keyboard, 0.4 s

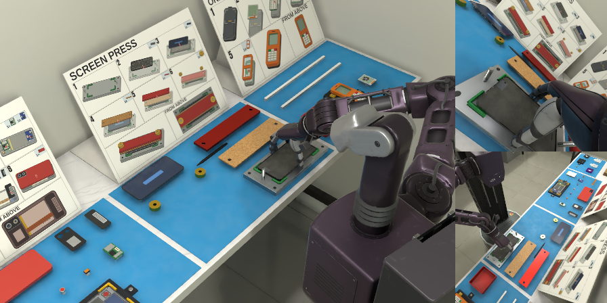R 153 1079 1208, 0 100 2, -76 -1 65, 70, tips 13 -3 105, 20 80 106, 5 80 106, -8 35 48, -18 34 44. Base. Camera 1105, 0 66 75, 100 0 0

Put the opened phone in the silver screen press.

> r9 z10 thumb 0 -15 -2 index 0 11 -1 middle 0 15 0 ring 0 -1 2 little 0 -1 2
